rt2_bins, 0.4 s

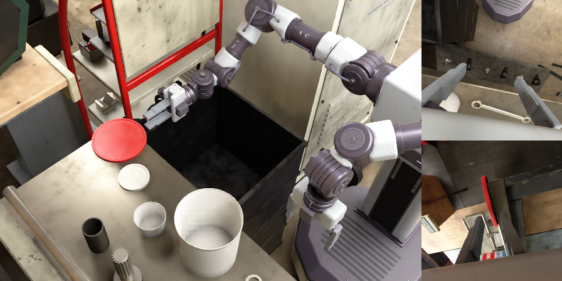R 557 -589 4, 100 0 0, 0 1 -100, 32. L 513 -28 75, 0 0 -100, 0 100 0, 104. Camera 1054 198 1093, -43 -44 -79, -72 69 1

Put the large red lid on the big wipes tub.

0 143 129 129 128 128 128 177 128 128 128 128 128 128 0
